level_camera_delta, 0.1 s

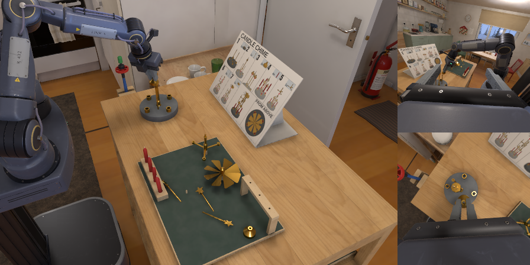R -183 634 1037, 13 94 32, 92 0 -39, 11. L -520 368 1197, 71 9 -70, -69 -13 -72, 110. Base. Camera 827, -1 66 75, 100 1 0

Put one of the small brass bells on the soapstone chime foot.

R501511506500500500497 L501500499500501500500 B500500500
